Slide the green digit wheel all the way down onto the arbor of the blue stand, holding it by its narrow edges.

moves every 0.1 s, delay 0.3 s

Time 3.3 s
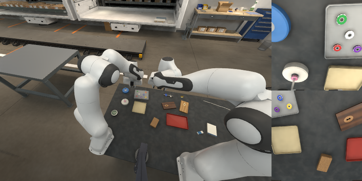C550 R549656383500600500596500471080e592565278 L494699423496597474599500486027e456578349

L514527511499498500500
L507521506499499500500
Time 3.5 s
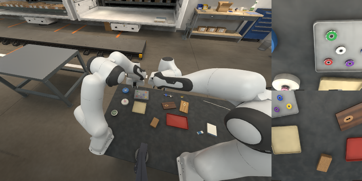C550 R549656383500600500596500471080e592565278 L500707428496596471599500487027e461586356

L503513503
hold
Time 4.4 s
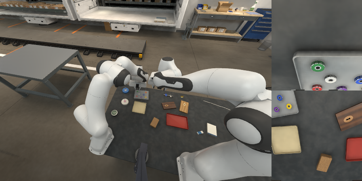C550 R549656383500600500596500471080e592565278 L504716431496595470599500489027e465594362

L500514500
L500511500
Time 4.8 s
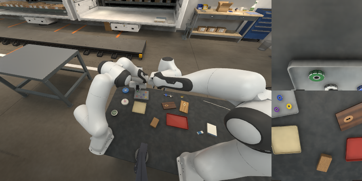C550 R549656383500600500596500471080e592565278 L505722430496595469599500489027e467597364

L499503500
hold
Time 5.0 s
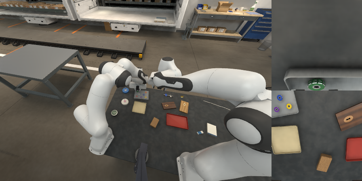C550 R549656383500600500596500471080e592565278 L505724430496595469599500489027e467598364

L500501500
hold
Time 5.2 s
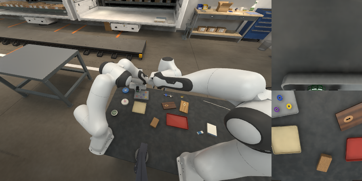C550 R549656383500600500596500471080e592565278 L505725430496595469599500489027e467599364

L500501500500500500473
hold
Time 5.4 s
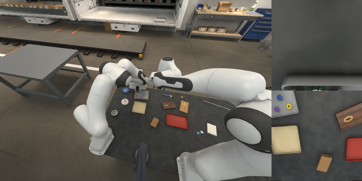C550 R549656383500600500596500471080e592565278 L505725430496595470599500489027e467599365

hold
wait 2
L500496500
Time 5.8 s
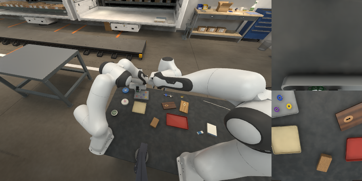C550 R549656383500600500596500471080e592565278 L505725430497595470599500489021e467599365

L500489500
L499478501
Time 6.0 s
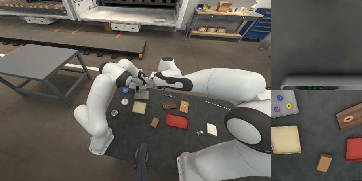C550 R549656383500600500596500471080e592565278 L505725430496595470599500489021e467599365

L496469500
L489464501
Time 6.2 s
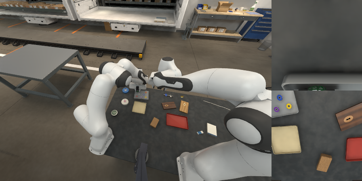C550 R549656383500600500596500471080e592565278 L505723430496595470599500489021e466597364

L481462502
L470469503
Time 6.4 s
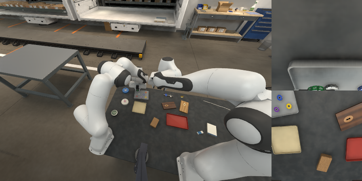C550 R549656383500600500596500471080e592565278 L504717430497595470599500489021e465593362

L461479504499500500500
L456490504e487490495
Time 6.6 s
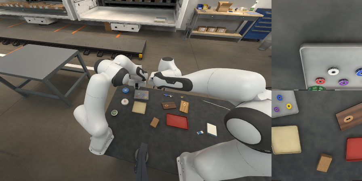C550 R549656383500600500596500471080e592565278 L500709431497595470599500489021e461588359

L454497505
L458502504
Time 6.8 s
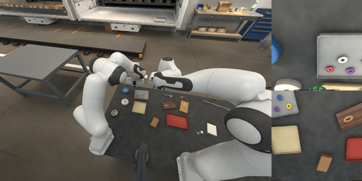C550 R549656383500600500596500471080e592565278 L491704432497595470599500488021e457584357

L463506503
L475507502
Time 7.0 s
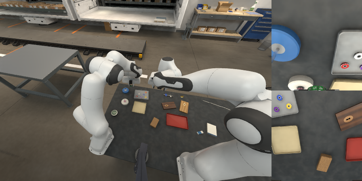C550 R549656383500600500596500471080e592565278 L481703433497595470599500488021e455583356

L484509502
L492507501
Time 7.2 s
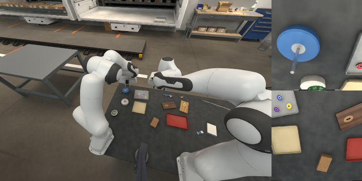C550 R549656383500600500596500471080e592565278 L473704434497595469599500489021e452582357

hold
L500500500
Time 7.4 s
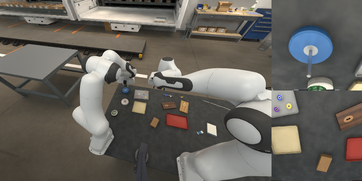C550 R549656383500600500596500471080e592565278 L469706434497595469599500489021e452583358

hold
hold
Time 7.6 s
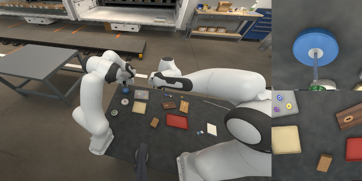C550 R549656383500600500596500471080e592565278 L469707434497595469599500489021e452583358

L500502500
L499505500
L499505500
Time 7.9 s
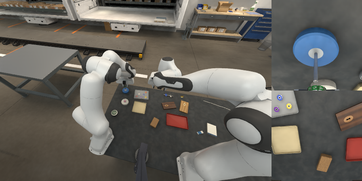C550 R549656383500600500596500471080e592565278 L469707434497595469599500489021e452583358

L499504500
L500503500500502500500
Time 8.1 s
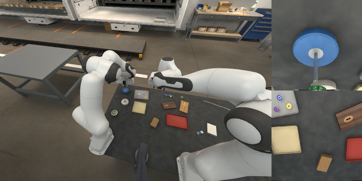C550 R549656383500600500596500471080e592565278 L469707434496595469599500489021e452583358

L500503500500505500500
L500501500500507500500
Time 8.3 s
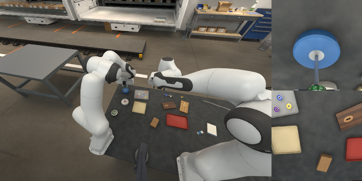C550 R549656383500600500596500471080e592565278 L468708434497595469599500489021e452584359

L500502500500508500500
L500502500500508500500
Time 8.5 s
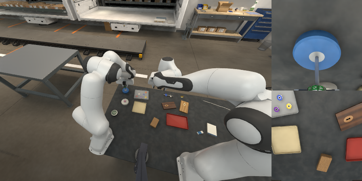C550 R549656383500600500596500471080e592565278 L468709434496595469599500486021e452584359

L500502500500507500500
L500501500500506500500
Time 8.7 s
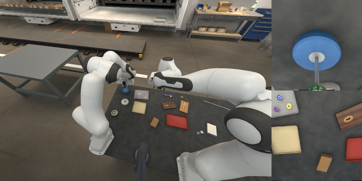C550 R549656383500600500596500471080e592565278 L468709434494595470598500481021e452584359

L500502500500505500500
L500501501500504500500
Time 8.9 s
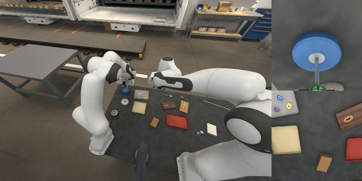C550 R549656383500600500596500471080e592565278 L468710434492595470597500475021e452584359

hold
hold
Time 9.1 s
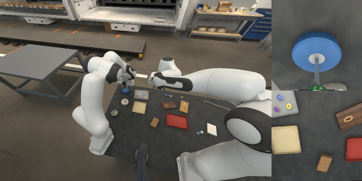C550 R549656383500600500596500471080e592565278 L468710434491595470596500470021e453585359

hold
L500504500
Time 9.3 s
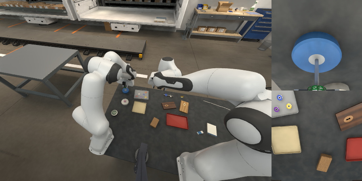C550 R549656383500600500596500471080e592565278 L468710434490595470595500468021e453585360

L500508500
L500512500
L500514500
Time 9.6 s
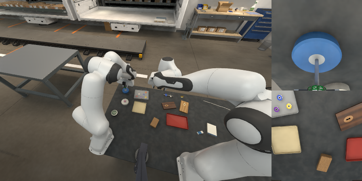C550 R549656383500600500596500471080e592565278 L468710434490595470595500468021e453585360

L500514500
L500514500
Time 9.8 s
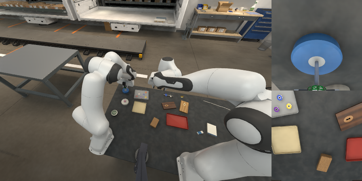C550 R549656383500600500596500471080e592565278 L468713434490595470595500468021e453586361

L500512500
L500510500
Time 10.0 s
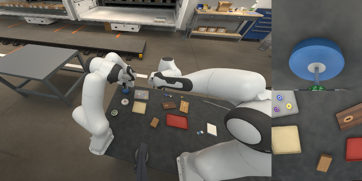C550 R549656383500600500596500471080e592565278 L468716434490595470595500468021e454588362

L500507500
L500505500
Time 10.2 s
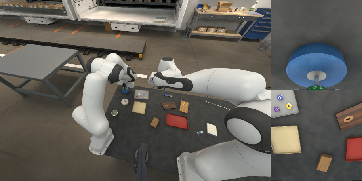C550 R549656383500600500596500471080e592565278 L468719434490595470595500468021e455589364

L500503500
hold
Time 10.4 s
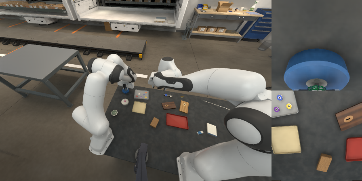C550 R549656383500600500596500471080e592565278 L468721434490595470595500468021e455590364

hold
L500501500501500500510
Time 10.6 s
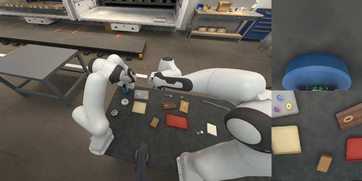C550 R549656383500600500596500471080e592565278 L468721434490595470595500468021e455591365

L500500500501500500515
L500499500500500500500
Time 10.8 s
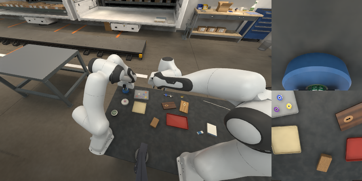C550 R549656383500600500596500471080e592565278 L468721434490595470595500468021e455591365

hold
L500500500
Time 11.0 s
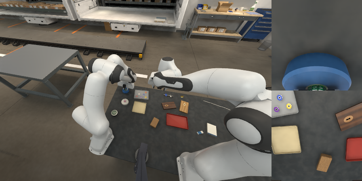C550 R549656383500600500596500471080e592565278 L468721434490595471595500468022e455590364

L500499500
L500495500
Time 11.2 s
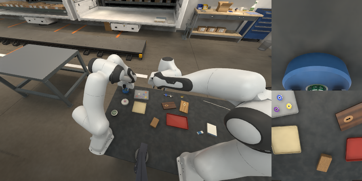C550 R549656383500600500596500471080e592565278 L468721434490595471595500468036e455590364

L500488500
L501478502
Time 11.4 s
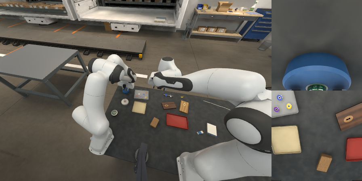C550 R549656383500600500596500471080e592565278 L468721434490595471595500468036e455590364

L501470504
L502463506
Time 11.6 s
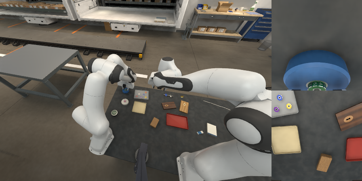C550 R549656383500600500596500471080e592565278 L468719434490595471595500468036e454589363

L503461508
L503467510
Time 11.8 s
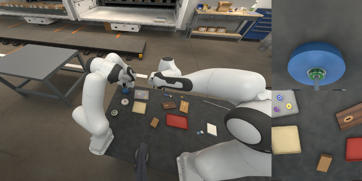C550 R549656383500600500596500471080e592565278 L468712435490595471595500468036e453586361

L502478508
L501489504
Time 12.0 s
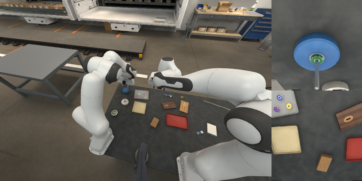C550 R549656383500600500596500471080e592565278 L469703437490595471595500468036e451583358

hold
hold
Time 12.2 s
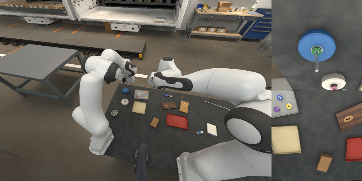C550 R549656383500600500596500471080e592565278 L469698438490595471595500468036e451582357

hold
hold
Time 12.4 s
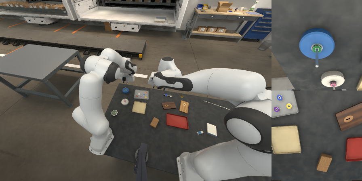C550 R549656383500600500596500471080e592565278 L470697439490595471595500468036e451582357

hold
hold
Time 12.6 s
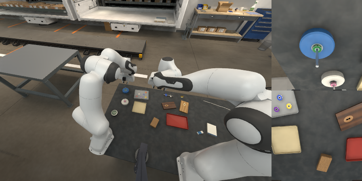C550 R549656383500600500596500471080e592565278 L470697439490595471595500468036e451582357

hold
hold
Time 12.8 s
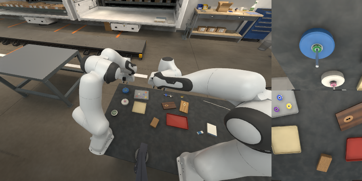C550 R549656383500600500596500471080e592565278 L470697439490595471595500468036e451582357

hold
hold
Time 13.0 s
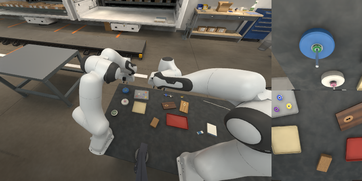C550 R549656383500600500596500471080e592565278 L470697439490595471595500468036e451582357

hold
hold
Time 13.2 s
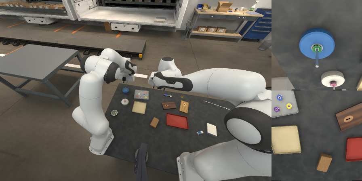C550 R549656383500600500596500471080e592565278 L470697439490595471595500468036e451582357

done
